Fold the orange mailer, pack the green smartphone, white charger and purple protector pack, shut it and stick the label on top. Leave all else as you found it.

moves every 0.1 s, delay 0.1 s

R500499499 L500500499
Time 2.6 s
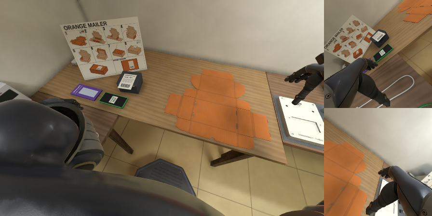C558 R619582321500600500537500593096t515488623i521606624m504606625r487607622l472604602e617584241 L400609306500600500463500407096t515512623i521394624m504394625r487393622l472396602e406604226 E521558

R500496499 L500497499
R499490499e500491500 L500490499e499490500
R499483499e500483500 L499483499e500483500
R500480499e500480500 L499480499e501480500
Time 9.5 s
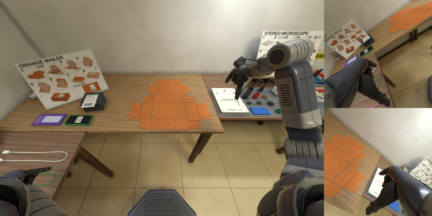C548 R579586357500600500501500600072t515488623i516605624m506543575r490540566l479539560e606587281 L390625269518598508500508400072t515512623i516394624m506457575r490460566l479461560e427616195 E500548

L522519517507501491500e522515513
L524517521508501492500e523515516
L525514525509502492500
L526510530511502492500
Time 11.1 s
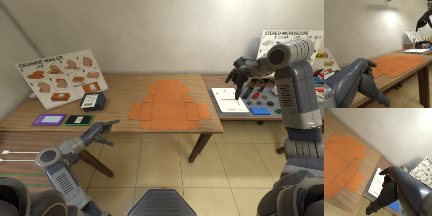C548 R579586356500600500501500600072t515488623i516605624m506543575r490540566l479539560e606587281 L442624327564571530478555419072t515512623i516394624m506457575r490460566l479461560e446635242 E500548

L522478528507510505500e484499529
L518479525506510508500e481497529
L517482522506510509500e480495528
L515485519505509510500e478494525
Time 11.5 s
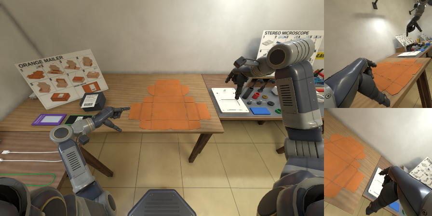C548 R579586356500600500501500600072t515488623i516605624m506543575r490540566l479539560e606587280 L451616339562574527460559430072t515512623i516394624m506457575r490460566l479461560e438633254 E500548

L512488517504508512500e477493523
L509492514503507513500e476491521
L507495512502507513500e475490519
L504499510501506513500e475489517
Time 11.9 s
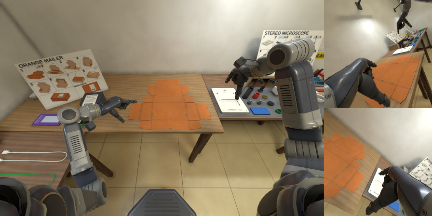C549 R579586356500600500501500600072t515488623i516605624m506543575r490540566l479539560e606587280 L456612347550583524441553439072t515512623i516394624m506457575r490460566l479461560e428630264 E500548

L501502508500505514500e475488514
L498504506500504514500e475488512
L495506505500504513500e476488510
L493508504499503513500e478487508
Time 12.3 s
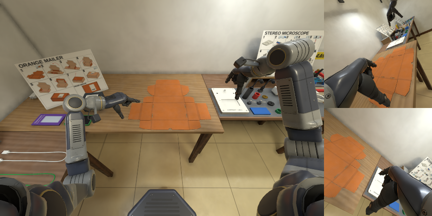C549 R579585356500600500501500600072t515488623i516605624m506543575r490540566l479539560e606587280 L455614350531593520425537445072t515512623i516394624m506457575r490460566l479461560e417624269 E500548

L492509503498502513500e480487506
L491510501498502512500e481488505
L490510500498502510500e483489504
L490509500498501509500e485490503
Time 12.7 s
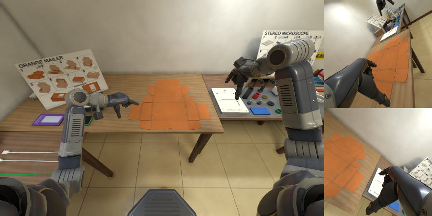C549 R579586356500600500501500600072t515488623i516605624m506543575r490540566l479539560e606588280 L451618351516597517419523447072t515512623i516394624m506457575r490460566l479461560e409619271 E500548

L491508500498501508500e487491502
L492506500499500507500e489492502
L493505499499500505500e491494501
L494504498499500504500e494495501
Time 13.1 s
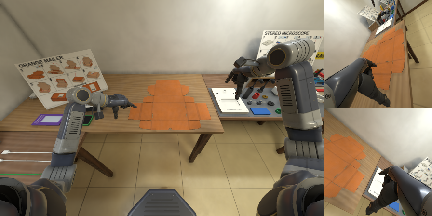C549 R579586356500600500501500600072t515488623i516605624m506543575r490540566l479539560e606587280 L447622352505599515416512447072t515512623i516394624m506457575r490460566l479461560e404616271 E500548

hold
L498500499500500501500
hold
hold
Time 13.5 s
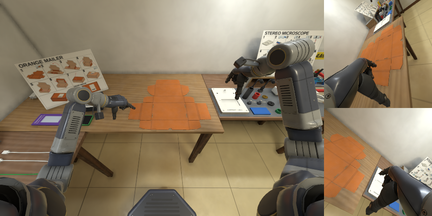C549 R579586356500600500501500600072t515488623i516605624m506543575r490540566l479539560e606588280 L445623352502599514416509447072t515512623i516394624m506457575r490460566l479461560e403616271 E500548

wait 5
R496513510499493497500t500505501i500496501 L501501512499498503500t500495501i500504501
R491526522498487494500t500512501i500489501 L503502525499495506500t500488501i500511501
R490532527498485492500t500512501i500489501 L504503531499493507500t500488501i500511501
R490532526499485492500t500513500i500486500 L504504531499493508500t500487500i500514500
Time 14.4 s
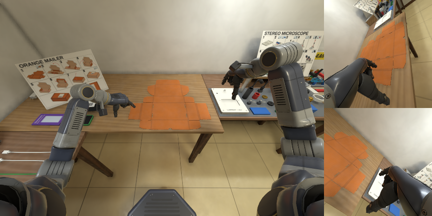C549 R576595364507600497486504599056t515498624i516595625m506543575r490540566l479539560e603589283 L446624361494599512419502441056t515502624i516405625m506457575r490460566l479461560e404611279 E500548

R490531524499485493500t500512500i500487500 L504503529499493508500t500488500i500513500
R490531524499484493500t500505500i500498500 L504502529499493507500t500495500i500502500
R490531525499484492500t500513500i500488500m500500498r500501499l500500499 L503502530500493507500t500487500i500512500m500500498r500499499l500500499
R490531525499485492500t500503500i500496500m500500499r500501500l500501500e488497514 L503503530500493507500t500497500i500504500m500500499r500499500l500501500e509480525
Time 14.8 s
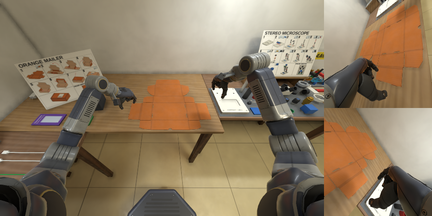C549 R573607374517598498466508594043t515508624i516587625m506543575r490540566l479539560e598590288 L447625372483598508425493434042t515492624i516413625m506457575r490460566l479461560e407604290 E500548

R490531525499485493500t500504500l500501500 L504504530499493507500t500496500l500501500
R490531525499485493500t501513499i501488499m500500499r500500499l500500499 L504503530499493508500t501487499i501513499m500500499r500500499l500500499
R490531524499485493500t500501500i499500500m500500501r500499500l500499500 L504503530500494508500t500499500i499500500m500500501r500500501l501500500
R491528522499486493500 L503503527500494507500
